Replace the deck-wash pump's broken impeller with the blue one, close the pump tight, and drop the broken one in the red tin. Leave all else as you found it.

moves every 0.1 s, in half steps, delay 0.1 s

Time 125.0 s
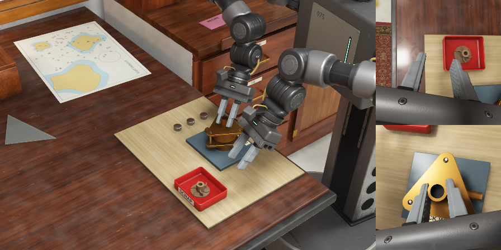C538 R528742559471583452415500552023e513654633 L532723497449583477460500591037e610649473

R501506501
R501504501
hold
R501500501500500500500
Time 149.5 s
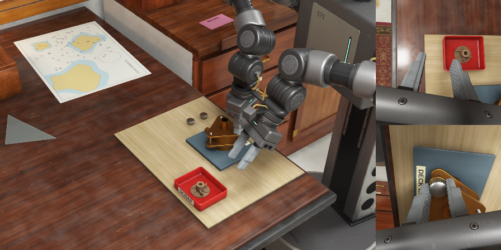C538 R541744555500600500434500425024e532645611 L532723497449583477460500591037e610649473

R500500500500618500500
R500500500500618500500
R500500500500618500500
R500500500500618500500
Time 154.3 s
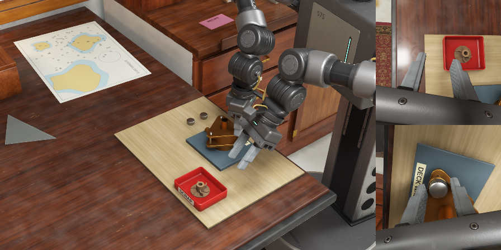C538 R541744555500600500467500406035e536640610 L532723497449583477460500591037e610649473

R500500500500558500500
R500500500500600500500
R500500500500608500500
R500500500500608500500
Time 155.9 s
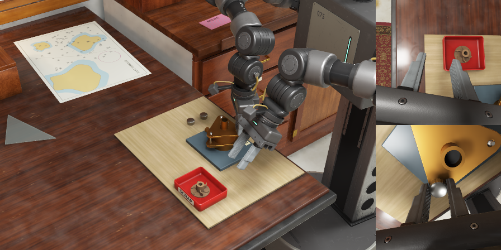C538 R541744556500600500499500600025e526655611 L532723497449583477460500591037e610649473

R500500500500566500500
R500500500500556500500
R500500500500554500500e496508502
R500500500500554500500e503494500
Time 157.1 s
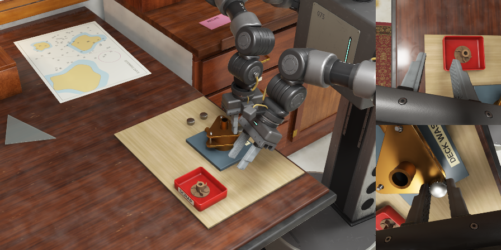C538 R541744556500600500596500526025e526655612 L532723497449583477460500591037e610649473

R500500500500554500500e503492500
R500500500500554500500
R500500500500554500500
R500500500500554500500e497508500
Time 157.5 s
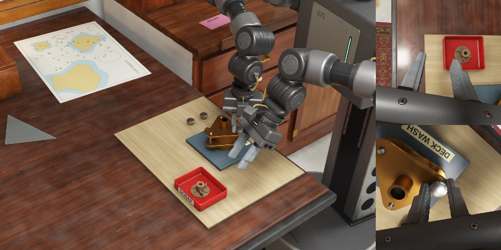C538 R541744556500600500599500486025e525655612 L532723497449583477460500591037e610649473

R500500500500554500500
R500500500500556500500e497502503
R500500500500498500500
hold
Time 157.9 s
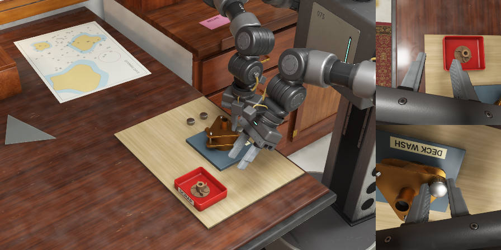C538 R541744555500600500588500452025e525656612 L532723497449583477460500591037e610649473

hold
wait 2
R500500500500498500510
hold
hold
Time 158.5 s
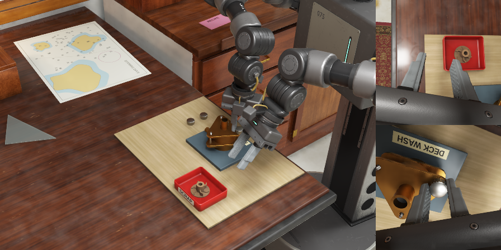C538 R541744555500600500593500462025e525655611 L532723497449583477460500591037e610649473

hold
hold
R501482501500484500500
R500460503500462500500e515456508
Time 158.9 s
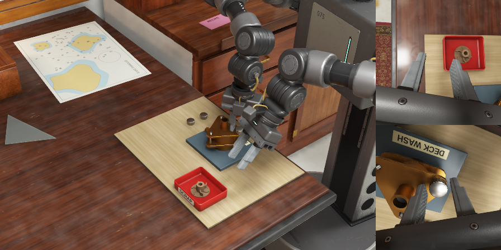C538 R541744555500600500593500463035e525655611 L532723497449583477460500591037e610649473

R489444512500436500500e517434520
R474442525500414500500e509434535
R450456546500400500500e487452556
R428482567500400500500
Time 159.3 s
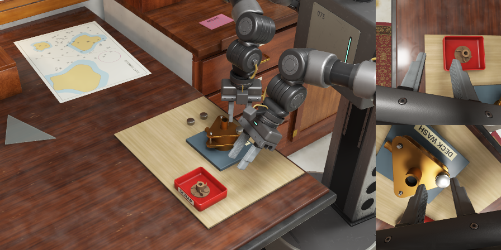C538 R538734558500600500600500507035e528643616 L532723496449583477460500591037e610649473

R413496581500396500500
R412500582500396500500
R415502579500396500500
R417504576500396500500e485482564
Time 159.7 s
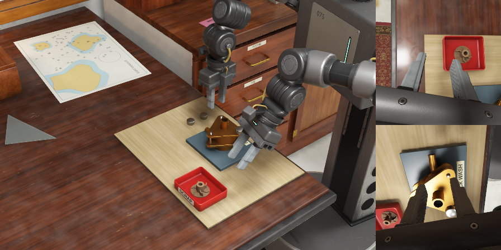C538 R521731574500600500567500574035e521638632 L532723497449583477460500591037e610649473

R431522564500396500500e488490546
R450546546500396500500e479520529
R470568527499400501500e468550514
R488584510500406503500e465568500
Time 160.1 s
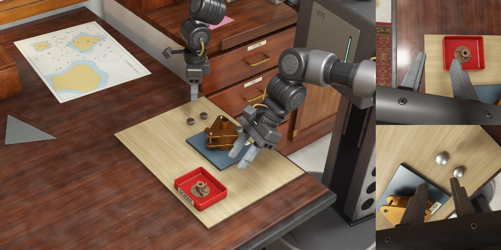C538 R506736588501600500496500600035e517638643 L532723497449583477460500591037e610649473

R497580503500418503500e473562489
R500568500500434500500e481550488
R501540499500460500500e490532493
R503516500499484501500
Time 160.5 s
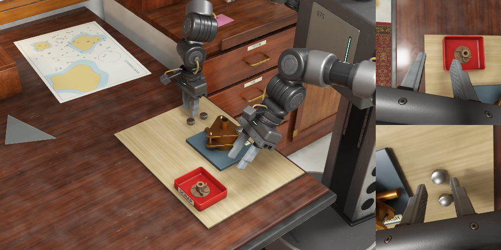C538 R505753589500600500440500580035e511651642 L532723497449583477460500591037e610649473

R500502500499496501500
hold
R500498500
hold
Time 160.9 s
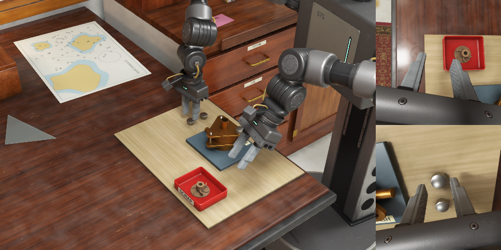C538 R505755589500600500434500575035e510653642 L532723497449583477460500591037e610649473

R500510500
R501524501
R500532503
R499532501e487538502
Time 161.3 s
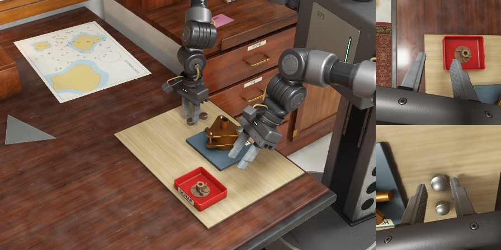C538 R505758589500600500434500575035e510654641 L532723497449583477460500591037e610649473

R500522500e487534505
R500510500
hold
R501500501500500500481
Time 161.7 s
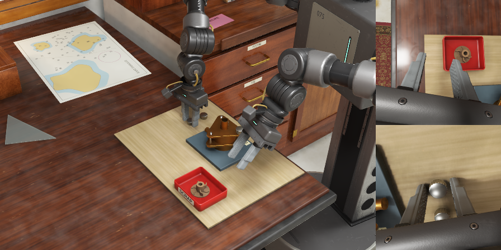C538 R504762589500600500434500575035e508660642 L532723497449583477460500591037e610649473

hold
hold
hold
hold
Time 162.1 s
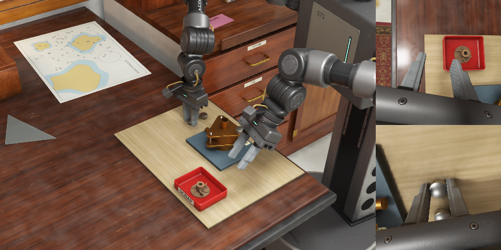C538 R505762589500600500434500575025e508660642 L532723497449583477460500591037e610649473

hold
R500474500500476500500
R500446500500448500500
R501420499500424500500
R504408496500406500500
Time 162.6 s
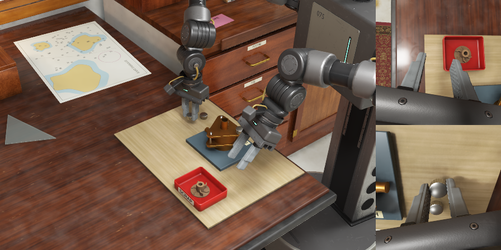C538 R505755589500600500417500555025e509655643 L532723497449583477460500591037e610649473

R508414483500400500500
R514430467500396500500e541438470
R523456442500396500500e545456444
R531476418500396500500e545478424
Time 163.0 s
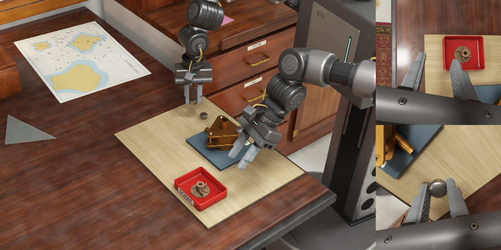C538 R507738584500600500401500484025e516640641 L532723497449583477460500591037e610649473

R538492405500396500500e538504413
R540498399499396501500e544510410
R539504403499398501500e545516414
R537506412499402501500e544518421
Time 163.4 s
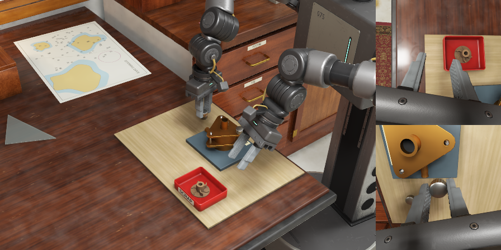C538 R515736563500600500441500419025e526639623 L532723497449583477459500591037e610649473

R524518444500424500500
R512528475500446500500
R503520494499472499500
R499508501499490499500
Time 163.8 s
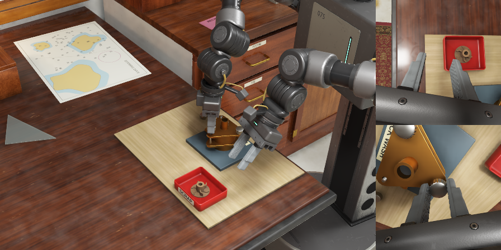C538 R520741553500600501488501401025e533643610 L532723496449583477460500591037e610649473

hold
hold
R501504499
R503508500
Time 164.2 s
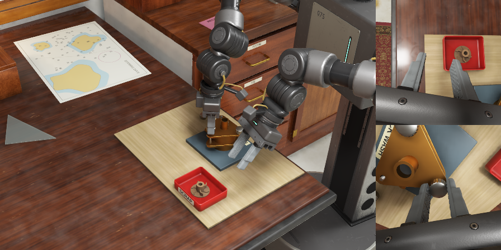C538 R519741553500600500490500401025e533643611 L532723497449583477460500591037e610649473

R501510501
R500508500
R500504500500508500500
R501502501499522501500e487514505
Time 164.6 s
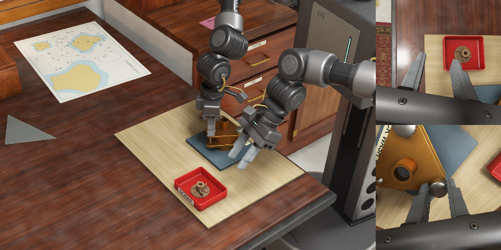C538 R519743553500600500489500401025e532644610 L532723497449583477460500591037e610649473

R500500500499556501500
R500500500500590500500
R501500501500608500500
R501500501500610500500
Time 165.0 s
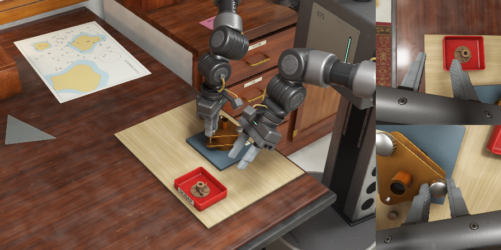C538 R519743553500600500443500418025e529648611 L532723497449583477460500591037e610649473

R501500501500612500500
R501500501500610500500
R501500501499610499500
R501500501500610500500
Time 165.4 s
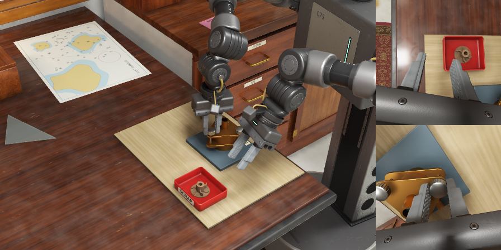C538 R519743553500600500401500486025e526654612 L532723497449583477460500591037e610649473

R501500501500612500500e494512500
R501500501500610500500e500498500
R501500501500610500500e501498499
R501500501500610500500e500502500
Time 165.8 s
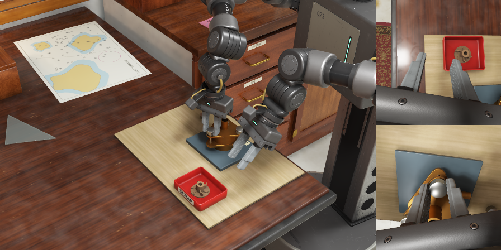C538 R519743553500600500422500563025e524656612 L532723497449583477460500591037e610649473

R501500501500612500500e501500499
R503500500500612500500e503496500
R503500500499610499500e500498500
R503500500499608499500e500498500
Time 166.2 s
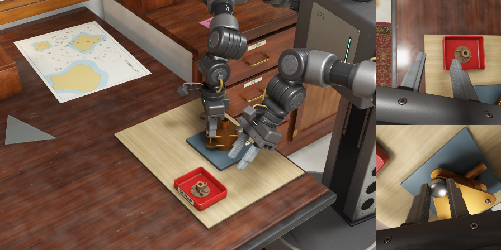C538 R519743553499600500494500600025e524656612 L532723497449583477460500591037e610649473

R503500500499610499500e499502499
R503500500499612499500e497504500
R503500500499612499500e497504500
R503500500499610499500e499500501
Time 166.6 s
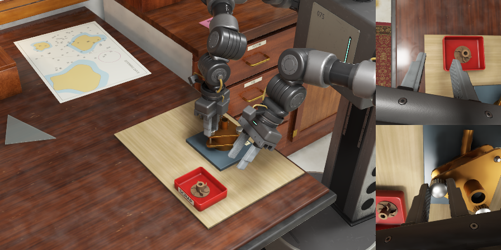C538 R519743553500600500569500572025e524656612 L532723497449583477460500591037e610649473

R503500500500612500500e501496501
R503500500500612500500e500500500
R501500499500612500500e499506499
R501500499500612500500e499502501
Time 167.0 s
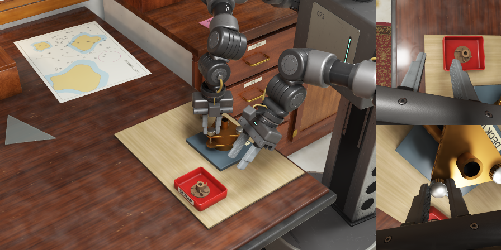C538 R519743553500600500600500498025e524656612 L532723497449583477460500591037e610649473

R501500499499610499500e497502503
R501500499500604500500
R500500500500564500500
R500500500499524499500
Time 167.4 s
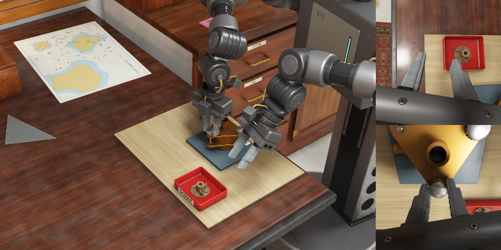C538 R519743553500600501571501429025e524658612 L532723497449583477460500591037e610650473

hold
hold
R500498500500452500510
R500498500500404500500
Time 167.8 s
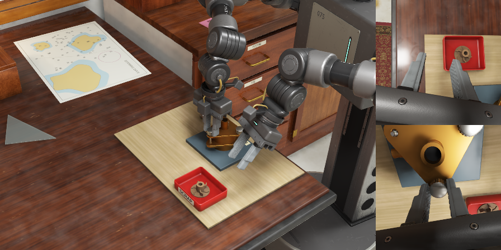C538 R519743553500600500570500429025e523659612 L532723497449583477460500591037e610649473

R500498500499384499500
R501498499500384500500e514470499
R500498500499384501500
R500498500500384500500
